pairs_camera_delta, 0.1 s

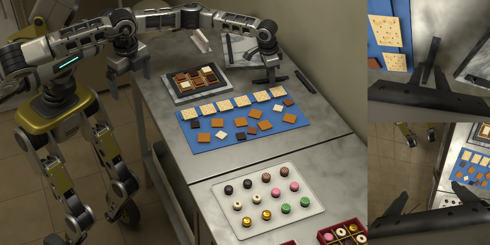R -151 -108 1594, 4 72 69, 71 -51 49, 110. L 322 -170 2050, 17 71 69, -15 -67 73, 30. Base. Camera 1329, -4 -72 -69

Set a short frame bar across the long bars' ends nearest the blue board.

R: position x=+0 y=+0 z=+0 | L: position x=+0 y=+7 z=+7 | base forward=+0 left=+0 turn_left=+0.0
